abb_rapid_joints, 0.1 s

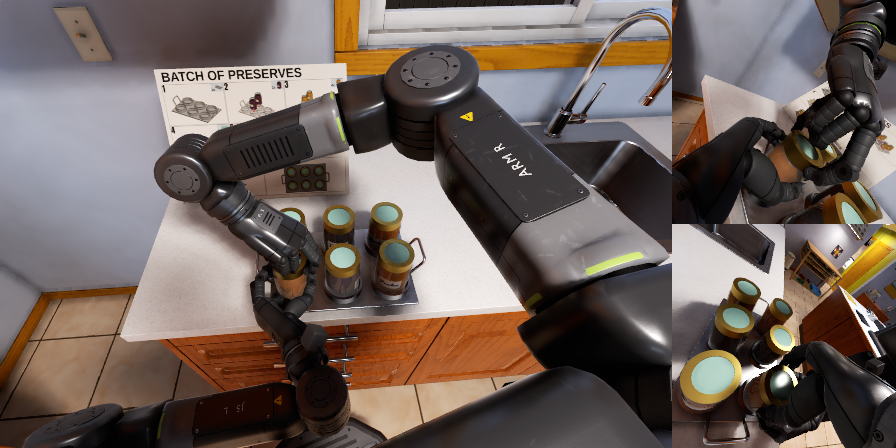R joints 95 6 -107 84 111 -109 -158, 378 -53 110, 0 0 -100, -58 -81 0, 57, tips 15 11 124, 24 83 126, 6 83 126, -10 40 66, -22 39 59. L joints 35 9 -96 109 -47 -108 171, 373 -50 69, 84 -49 -21, -51 -86 0, 59, tips 15 -9 124, 24 -83 125, 6 -83 125, -10 -42 56, -22 -42 51. Torso joints 389. Base. Head -20 50. Camera 64 -27 567, 61 -22 -76, -34 -94 0
T_ROB_R: MoveAbsJ [95.3,6.2,-106.7,84.3,110.7,-108.9,-157.7], vmax, fine, tool0;
T_ROB_R: g_MoveTo 57.2;
T_ROB_R: Set_thumb [15.1,10.6,124.5];
T_ROB_R: Set_index [23.5,82.9,125.7];
T_ROB_R: Set_middle [6.3,82.8,126.1];
T_ROB_R: Set_ring [-9.6,39.7,65.9];
T_ROB_R: Set_little [-21.6,38.8,59.3];
T_ROB_L: MoveAbsJ [35.2,9.5,-96.4,108.7,-47.0,-108.1,171.5], vmax, fine, tool0;
T_ROB_L: g_MoveTo 59.0;
T_ROB_L: Set_thumb [15.2,-9.3,124.3];
T_ROB_L: Set_index [24.0,-83.4,125.5];
T_ROB_L: Set_middle [6.0,-83.1,125.3];
T_ROB_L: Set_ring [-9.7,-42.3,55.9];
T_ROB_L: Set_little [-21.9,-42.0,50.7];
Set_torso [388.9];
Set_base [0.0,0.0,0.0];
Set_head [-20.0,49.7];

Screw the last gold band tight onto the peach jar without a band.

T_ROB_R: MoveAbsJ [95.1,6.2,-106.5,83.9,111.1,-108.9,-157.1], vmax, fine, tool0;
T_ROB_R: g_MoveTo 42.2;
T_ROB_R: Set_thumb [16.1,30.6,122.5];
T_ROB_R: Set_index [22.5,75.9,125.7];
T_ROB_R: Set_middle [6.3,74.8,124.1];
T_ROB_R: Set_ring [-9.6,40.7,63.9];
T_ROB_R: Set_little [-20.6,39.8,57.3];
T_ROB_L: MoveAbsJ [35.3,9.5,-96.4,108.7,-46.9,-108.0,171.5], vmax, fine, tool0;
T_ROB_L: g_MoveTo 44.0;
T_ROB_L: Set_thumb [18.0,-45.2,116.5];
T_ROB_L: Set_index [22.7,-64.9,123.3];
T_ROB_L: Set_middle [5.5,-63.5,120.4];
T_ROB_L: Set_ring [-9.8,-41.7,56.1];
T_ROB_L: Set_little [-21.3,-41.2,51.5];
Set_base [0.0,-0.2,0.0];
